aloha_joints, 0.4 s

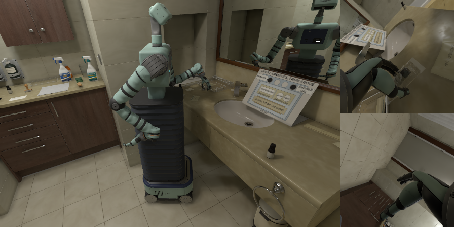R joints -53 12 -14 102 72 -153 161, -212 -230 293, -71 62 -34, -60 -78 -18, 81, tips 13 -10 103, 18 89 104, 3 90 105. L joints 3 18 30 101 88 -113 -22, 368 395 402, 0 -1 -100, -75 67 -1, 44, tips 13 -10 104, 17 -67 105, 3 -67 105. Torso joints 344. Base. Camera 164 -1141 1028, -8 86 -50, 100 6 -6
[0.059, 0.319, 0.518, 1.755, 1.530, -1.977, -0.382, 0.55, 0.013, -0.010, 0.104, 0.017, -0.067, 0.105, 0.003, -0.067, 0.105, -0.921, 0.217, -0.244, 1.783, 1.257, -2.669, 2.808, 1.00, 0.013, -0.010, 0.103, 0.018, 0.089, 0.104, 0.003, 0.090, 0.105, 0.344, 0.000, 0.000, 0.000]

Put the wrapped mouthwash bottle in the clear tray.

[0.143, 0.349, 0.677, 1.615, 1.252, -1.765, -0.273, 0.36, 0.014, -0.026, 0.102, 0.017, -0.054, 0.103, 0.003, -0.061, 0.104, -0.921, 0.217, -0.244, 1.782, 1.256, -2.669, 2.808, 1.00, 0.013, -0.010, 0.103, 0.018, 0.089, 0.104, 0.003, 0.090, 0.105, 0.344, 0.000, 0.000, 0.000]
